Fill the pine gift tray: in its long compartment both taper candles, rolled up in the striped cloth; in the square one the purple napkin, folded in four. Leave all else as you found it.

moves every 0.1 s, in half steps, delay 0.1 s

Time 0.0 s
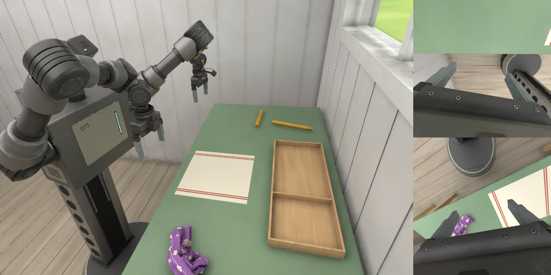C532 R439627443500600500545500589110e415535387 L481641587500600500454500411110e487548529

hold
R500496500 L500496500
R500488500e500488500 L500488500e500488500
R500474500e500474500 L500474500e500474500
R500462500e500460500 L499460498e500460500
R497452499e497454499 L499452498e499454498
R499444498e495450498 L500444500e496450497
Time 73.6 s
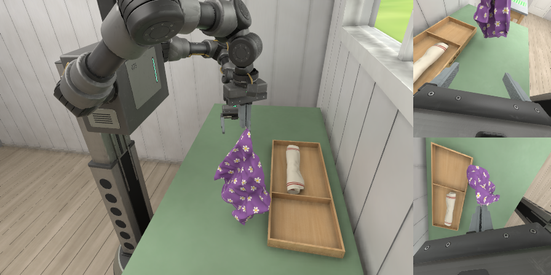C532 R521591414499600500403499474002e473507375 L521640485499553415400500502100e511579601

R537474511499532498500
R524482508499520498500
R511492504500510500500
hold
hold
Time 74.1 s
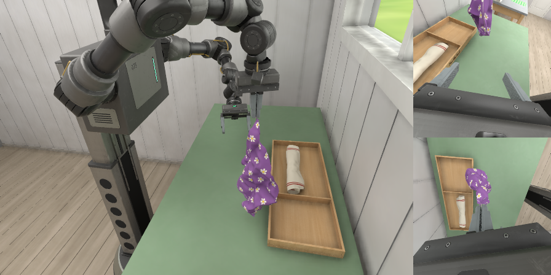C532 R528586416499600500400499494002e476506382 L521641485499553415400500502100e511579601

hold
R500500500
hold
hold
hold
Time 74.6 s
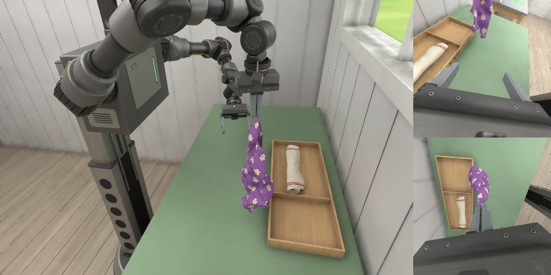C532 R528586416499600500400499494002e476506382 L521641485499553415400500502100e511579601

hold
hold
hold
hold
hold
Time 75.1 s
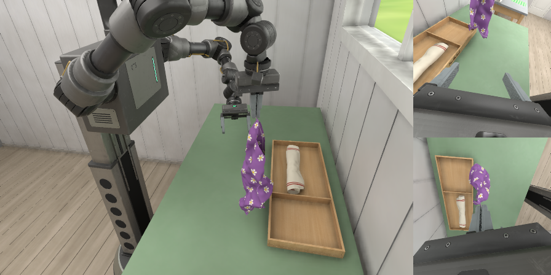C532 R528586416499600500400500494002e476506382 L521640485499553415400500502100e511579601

hold
hold
hold
hold
hold
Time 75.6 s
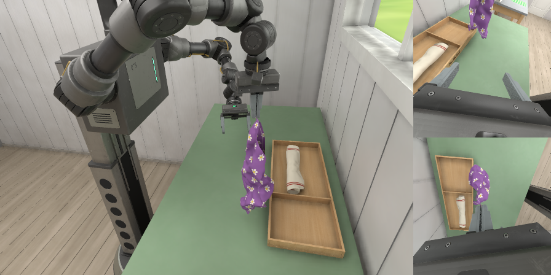C532 R528586416500600500400500494002e476506382 L521640485499553415400500502100e511579601

hold
hold
hold
hold
hold
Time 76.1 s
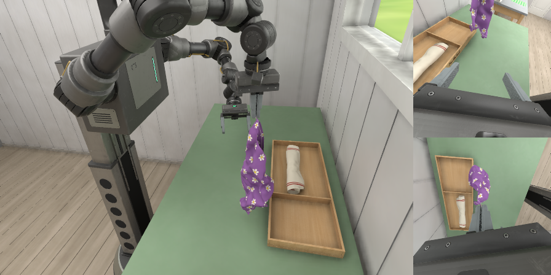C532 R528586416499600500400500494002e476506382 L521640485499553415400500502100e511579601

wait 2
L504500489500498500491
L510500475498498501478
L516500452497496499500
L525500434496494500472
L528500418496494500500e542518432
L531502415496494500487e542516427
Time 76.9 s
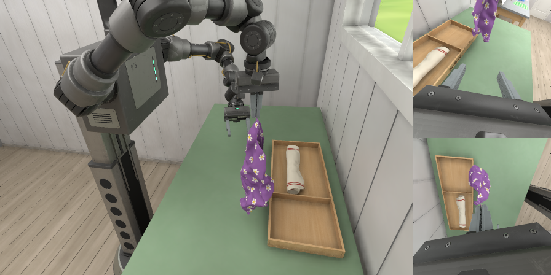C532 R528586416500600500400500494002e476506382 L524641477501552414400500499066e515581594

L531500415496492500500
L529502416496492500491
L528500418496492500500
L527500426496494497500
L521500444497494499500
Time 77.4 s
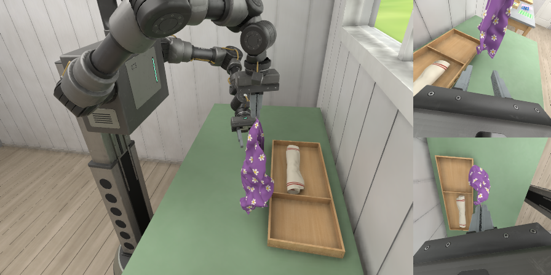C532 R528586416500600500400500494002e476506382 L531641455506548413400499493044e524587576

L514500461
L506500481
hold
hold
hold
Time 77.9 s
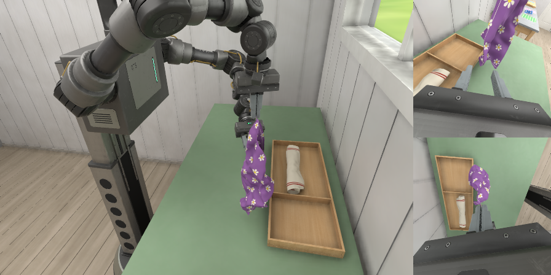C532 R528586416500600500400500494002e476506382 L535641446508547412400500491044e526589568

hold
L501504493
L504508485
L505514475499500498500e506506472
L508518467
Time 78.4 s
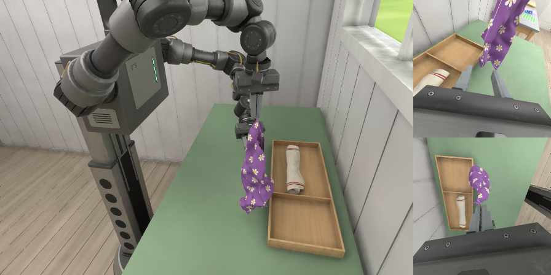C532 R528586416500600500400500494002e476506382 L535642445508547412400500491044e526589566

L507520461
L507520461
L505518466
L503514470
L502512477
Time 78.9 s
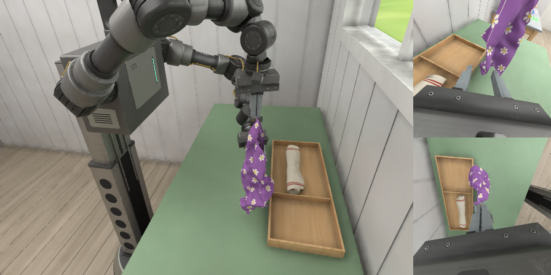C532 R528586416500600500400500494002e476506382 L536647436508547412400500491044e527593557

L501508484
hold
hold
hold
L500500500500500500460
L500500500500500500460
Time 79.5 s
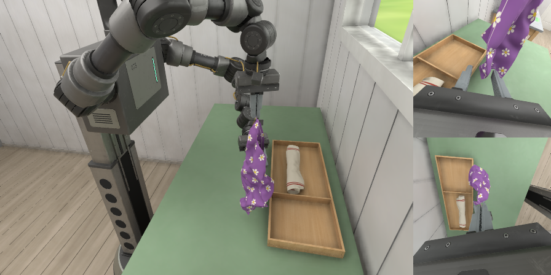C532 R528586416500600500400500494002e476506382 L537648433508547412400500491044e527594554

L500500500500500500460
L500500500500500500472
hold
hold
hold
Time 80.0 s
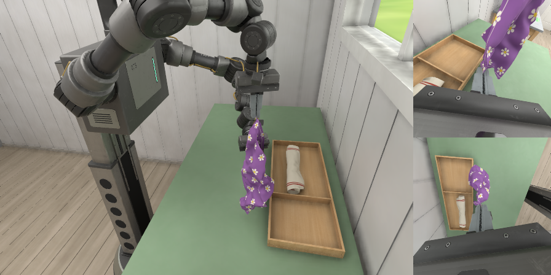C532 R528586416499600500400500494002e476506382 L537648433509547412400500491002e527594554

hold
hold
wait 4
L498498501
R502502499500492500500 L496496509
R502506499500482500500 L493494517503498501500
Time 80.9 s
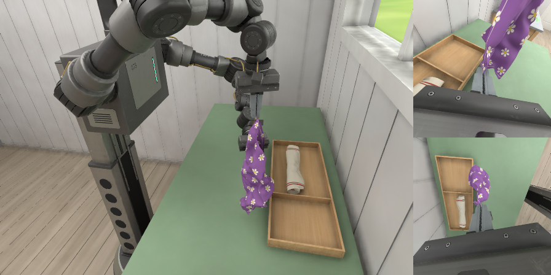C532 R528586416499600500400500494002e476506382 L537648433508547412400500491002e527594554

R504512498500468500500 L488492533507496501500
R505516497499458498500 L481488547510494502500
R506520495499450498500 L479484556511492504500e501470542
R506520495500448500500 L478482558513492503500e501466542
R504524494500450500500 L475478557517492503500e506452533
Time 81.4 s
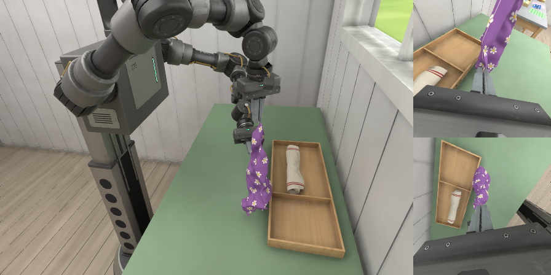C532 R530590415500600500407500462002e477506382 L533645443512553416401500486002e527591561

R503530492502454499500 L468472557525494505500
R496536488502464499500 L463460550536496509500
R493542481500472500500 L458452550547498510500
R489546479500478500500 L456446549553498511500
R489548479499482498500 L457444549556498510500
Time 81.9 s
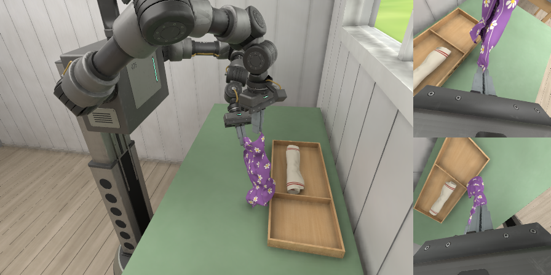C532 R530597413500600500424500435002e478509380 L525638456512571430402499482002e531572563

R488552481501484497500 L461450547557496511500
R488558486500486500500 L464456540557496511500e495366397
R491566491500488500500e512532487 L469468531556498512500
R492574497500490500500e517536494 L473478522555498510500
R488574499 L476492514548498511500
